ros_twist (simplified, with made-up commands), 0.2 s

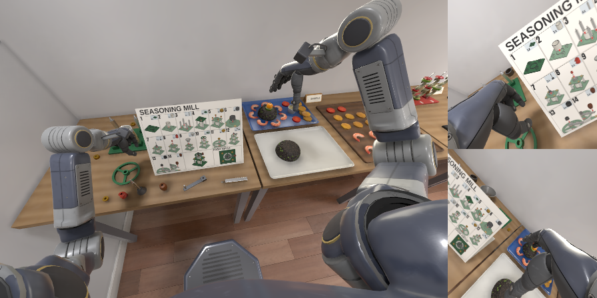R 503 -278 341, 0 0 -100, 97 25 0, 96, tips 15 -12 123, 21 106 124, 4 106 125, -13 107 122, -28 104 102. L 530 276 153, 4 -11 -99, -100 1 -5, 15, tips 15 -26 124, 15 -68 125, 6 -44 74, -10 -40 65, -22 -39 60. Base. Camera 108 -13 622, 61 -10 -79, -17 -99 0

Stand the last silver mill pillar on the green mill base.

right_twist: {linear: {x: 0.000, y: 0.000, z: 0.000}, angular: {x: 0.00, y: 0.00, z: 0.00}}
right_gripper: {position: 0.096}
right_thumb: {thumb_x: 0.000, thumb_y: 0.000, thumb_z: 0.000}
right_index: {index_x: 0.000, index_y: 0.000, index_z: 0.000}
right_middle: {middle_x: 0.000, middle_y: 0.000, middle_z: 0.000}
right_ring: {ring_x: 0.000, ring_y: 0.000, ring_z: 0.000}
right_little: {little_x: 0.000, little_y: 0.000, little_z: 0.000}
left_twist: {linear: {x: -0.131, y: -0.184, z: 0.001}, angular: {x: -0.08, y: 0.02, z: -0.02}}
left_gripper: {position: 0.015}
left_thumb: {thumb_x: 0.000, thumb_y: 0.000, thumb_z: 0.000}
left_index: {index_x: 0.000, index_y: 0.000, index_z: 0.000}
left_middle: {middle_x: 0.000, middle_y: 0.000, middle_z: 0.000}
left_ring: {ring_x: 0.000, ring_y: 0.000, ring_z: 0.000}
left_little: {little_x: 0.000, little_y: 0.000, little_z: 0.000}
cmd_vel: {linear: {x: 0.000, y: 0.000}, angular: {z: 0.00}}
